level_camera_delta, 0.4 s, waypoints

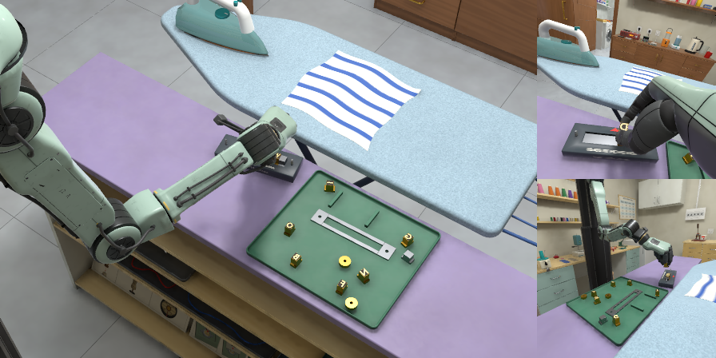R -28 1302 1227, -26 90 36, 62 -13 78, 4, tips 19 39 148, 21 70 150, 8 54 76, -13 52 67. Camera 1408, -1 76 65, 100 1 0

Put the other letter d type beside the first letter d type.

R493519521498478509496t503518494i503482493m500499501r500500500
